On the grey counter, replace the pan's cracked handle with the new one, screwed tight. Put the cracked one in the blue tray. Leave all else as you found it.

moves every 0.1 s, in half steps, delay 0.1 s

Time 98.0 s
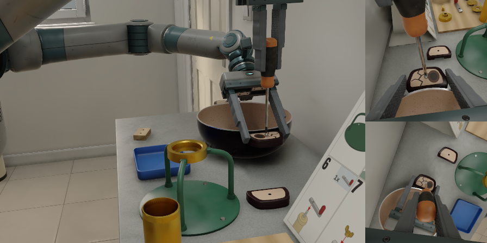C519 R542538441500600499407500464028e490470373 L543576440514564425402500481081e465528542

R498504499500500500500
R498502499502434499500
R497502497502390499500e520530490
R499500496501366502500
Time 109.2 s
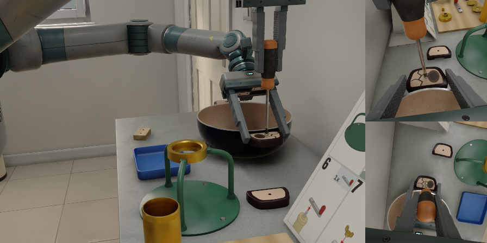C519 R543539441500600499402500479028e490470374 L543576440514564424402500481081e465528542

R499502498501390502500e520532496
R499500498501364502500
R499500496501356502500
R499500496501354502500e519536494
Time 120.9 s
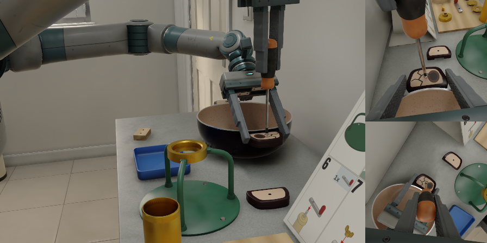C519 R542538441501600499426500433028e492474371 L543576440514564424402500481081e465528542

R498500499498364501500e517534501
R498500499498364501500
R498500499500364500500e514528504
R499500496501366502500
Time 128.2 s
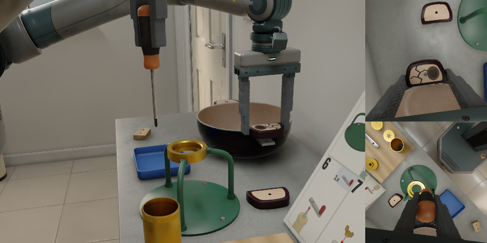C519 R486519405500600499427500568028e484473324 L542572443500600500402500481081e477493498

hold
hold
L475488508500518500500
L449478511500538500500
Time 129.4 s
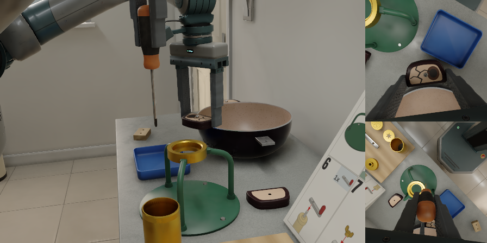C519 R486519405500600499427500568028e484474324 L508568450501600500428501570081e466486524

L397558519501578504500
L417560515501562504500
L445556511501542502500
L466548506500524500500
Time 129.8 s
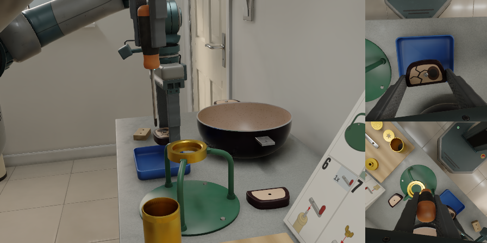C519 R486519405500600499427500568028e484474324 L488579454500600500474500597081e464492533

L484528503500510500500
hold
hold
L498500501
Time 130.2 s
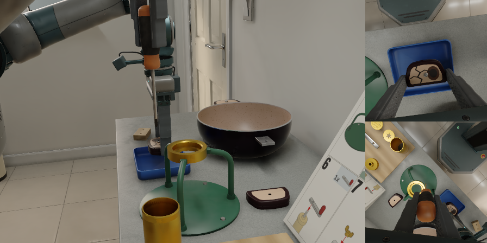C519 R486519405500600499427500568028e484474324 L485584455500600500481500598081e465496534

hold
L499502498
L500512494
L501524489e512512486
L501536491e514520490
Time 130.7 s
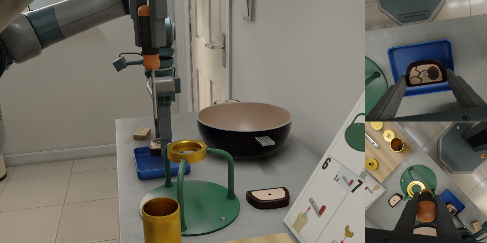C519 R486519405500600499427500568028e484474324 L485585455500600500481500598081e465497534

L501538496e512522492
L499534498
R496498501 L498524501
L498514501
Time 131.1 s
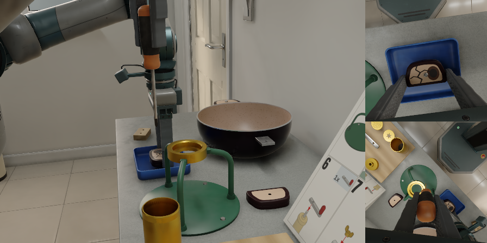C519 R486519405500600499427500568028e484473324 L486591453500600500481500598081e467500532

hold
hold
hold
L498502501500500500510
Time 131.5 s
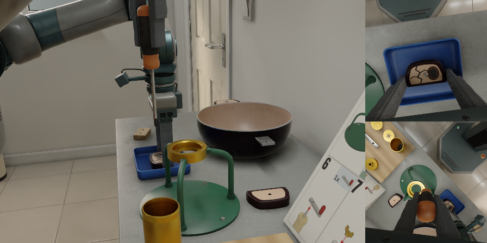C519 R486519405500600499427500568028e484473324 L486593453500600499481501598081e467501532

L498502501500500500508
hold
hold
L496494501
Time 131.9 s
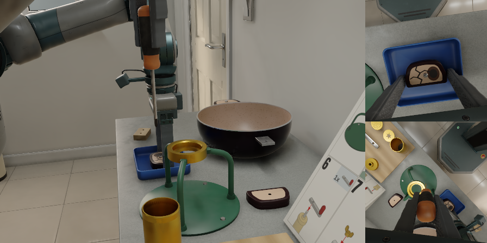C519 R486519405500600499427500568028e484473324 L486594453500600499481501598089e467501532

L496480501
L496464501
L492452500
L487448498
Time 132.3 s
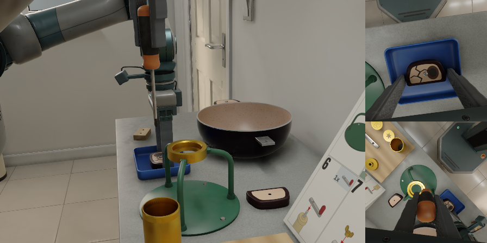C519 R486519405500600499427500568028e484473324 L486591453500600500481500598089e467500533

L480454498
L479466498
hold
hold
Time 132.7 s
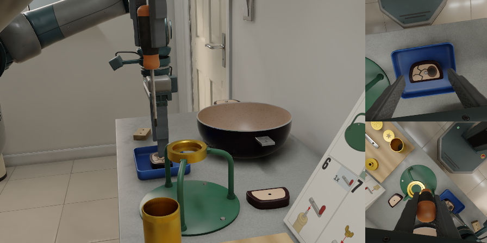C519 R486519405500600499427500568028e484473324 L483583453500600500481501598089e465495533

hold
L498498501
hold
L498498499500500500460
L499506498500500500460
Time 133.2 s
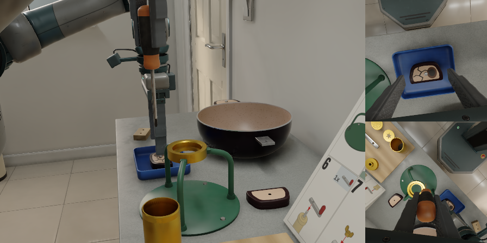C519 R486519405500600499427500568028e484473324 L483583453500600500481500598089e465494534

L499516498502500499460e508508491
L501522498502500499474e508510493
L499524498e508512493
L500522500e507514496
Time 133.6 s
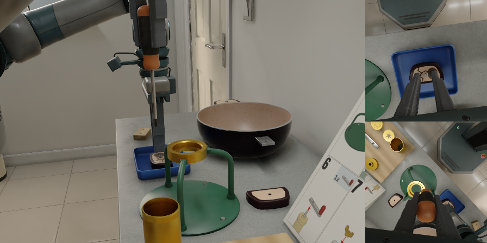C519 R486519405500600499427500568028e484474324 L483585453500600500481500598022e466495532

L498518501
L498514501
L498510501
L498506501
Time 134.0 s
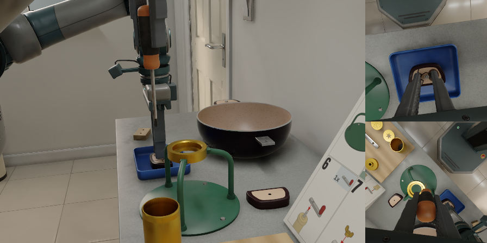C519 R486519405500600499427500568028e484473324 L483589452500600500481500598022e466497532

hold
hold
hold
L498498501500500500478
hold
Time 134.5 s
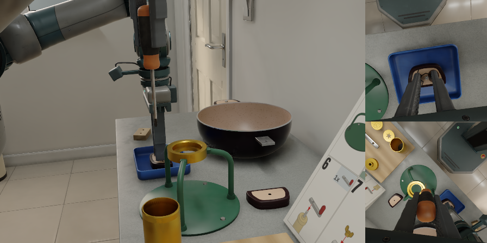C519 R486519405500600499427500568028e484473324 L483590453500600500481500598022e467498532

hold
hold
L498486499
L498462499
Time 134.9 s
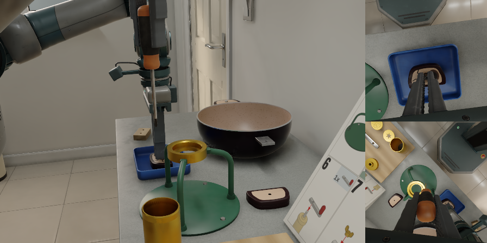C519 R486519405500600499427500568028e484473324 L483590453500600500481500598007e467498532

L505436511500490500500
L521418529500472500500
L543418539500448500500e467454523
L567430534500424500500e479460506
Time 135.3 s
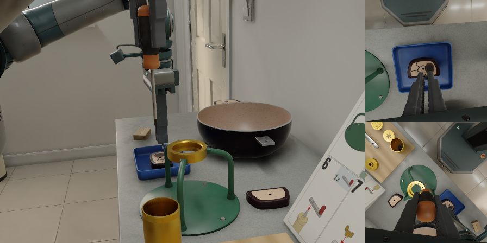C519 R486519405500600499427500568028e484473324 L486578455500600500471500596007e464493534

L586452509500408500500e501468477
L599470474500402500500e526480442
L600488442500408500500e543488414
L594500419501418498500
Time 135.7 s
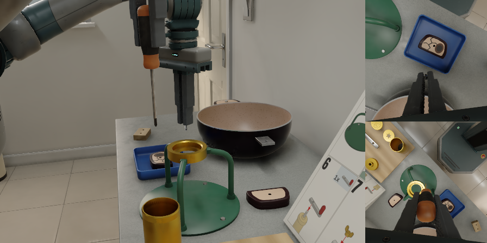C519 R486519405500600499427500568028e484473324 L501570455498600500425499566007e463486531

L588510406501430496500
L580516398501438496500
L574522394499444496500
L569524389499450498500
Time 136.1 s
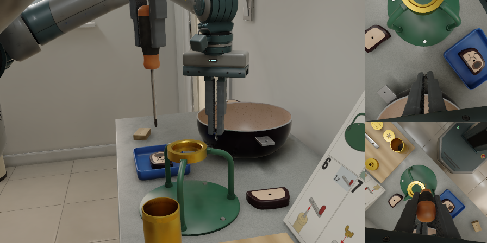C519 R486519405500600499427500568028e484473324 L517572439499600500404499528007e472487512

L564528388499456498500e538534369
L560530390499460496500
L552530396499464496500
L545530409499470496500
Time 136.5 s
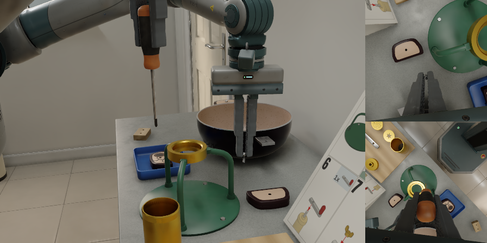C519 R486519405500600499427500568028e484473324 L529577419499600500400499500007e478492489

L533532429499478498500
L520536454499486498500
L509530476
L501518491
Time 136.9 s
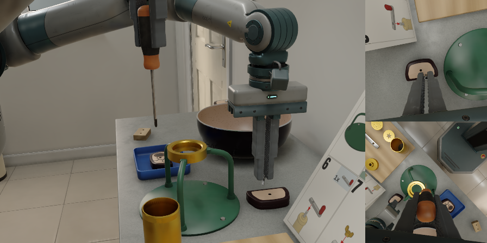C519 R486519405500600499427500568028e484473324 L535583407499600500401499486007e481500472

hold
hold
hold
L509500503501498498500
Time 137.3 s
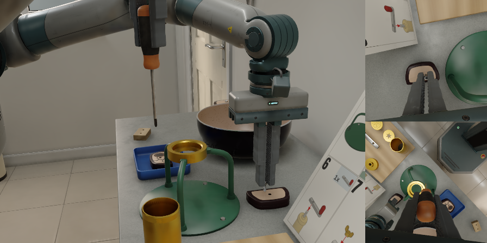C519 R486519405500600499427500568028e484473324 L535585406500600500401500486007e481501471

L518502505
L514504504
L504504501
L496504501
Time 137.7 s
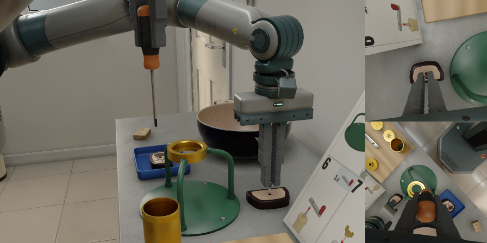C519 R486519405500600499427500568028e484473324 L538586407500600500401500485007e481503470

L494504502
L496506501
L498508501
L498512501
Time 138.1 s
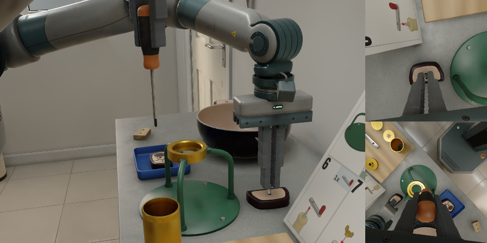C519 R486519405500600499427500568028e484473324 L537587407501600500401501485007e481503470

L496514501
L496516501
L496514501
hold
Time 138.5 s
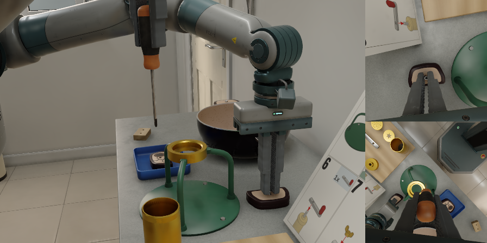C519 R486519405500600499427500568028e484473324 L537589407500600500401500485007e482505469

L498502501
hold
hold
L496500501500500500540
L496500501500500500540
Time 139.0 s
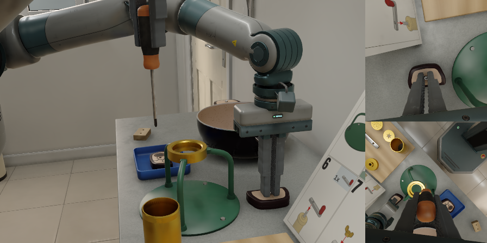C519 R486519405500600499427500568028e484473324 L537591407500600500401500485008e482505469

L497498503500500500540
L499496502500500500540
hold
hold
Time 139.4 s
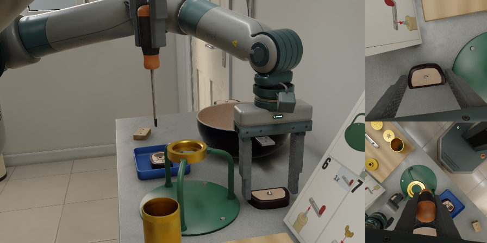C519 R486519405500600499427500568028e484473324 L538591407500600500401500485088e482506469

L496500501
L496508507
L496518514
L497520518
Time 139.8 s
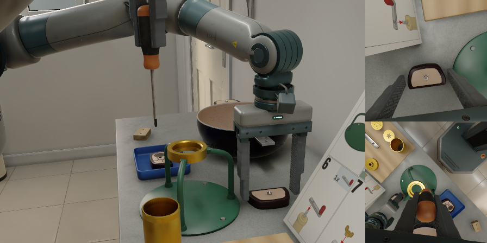C519 R486519405500600499427500568028e484473324 L537591407500600500401500485088e482506469

L496518516
hold
hold
hold
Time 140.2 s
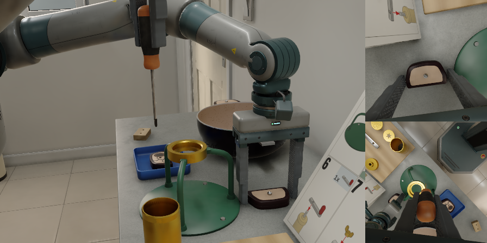C519 R486519405500600499427500568028e484473324 L537595409500600500401500485088e482507472

hold
L497498503499500498486
hold
hold
hold
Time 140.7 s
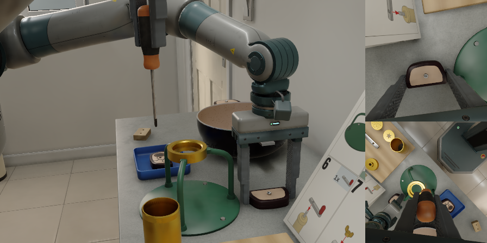C519 R486519405500600499427500568028e484473324 L537595409501600500401501485080e482507472

L499486502
L499464502500500500492
L500434513
L499412530499498498500
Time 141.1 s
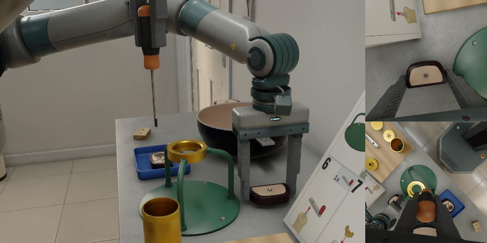C519 R486519405500600499427500568028e484473324 L537591410501600500401501485080e482506472

L501398550e485440540
L501396566501498496500e482436551
L503400579501498496500e480438558
L503410591501498496500e477444570
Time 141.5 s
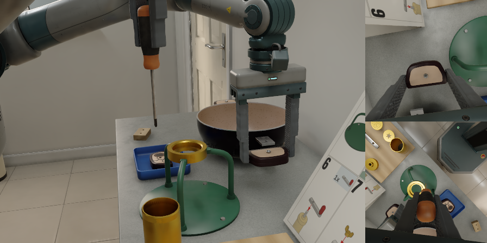C519 R486519405500600499427500568028e484473324 L538576417503600500401503484080e480495479

L504430601501498496500
L507456611502498493500
L505484607502498493500
L504510597502496493500
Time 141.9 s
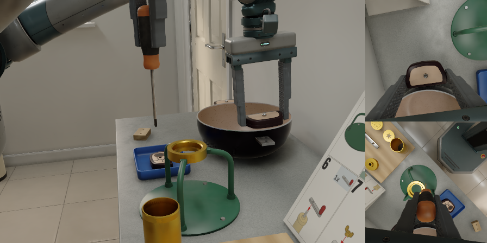C519 R486519405500600499427500568028e484473324 L539563434506600501402506483080e475486494

L502524577
L502530554501498498500
L500522534
L499512517
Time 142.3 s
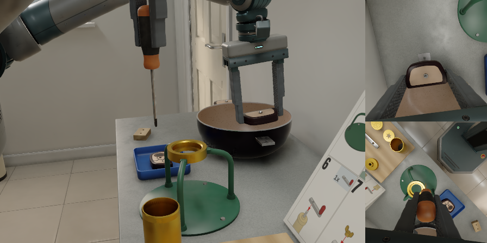C519 R486519405500600499427500568028e484473324 L541567449510600502402510482080e473486506

L498504507499500498500
hold
hold
hold
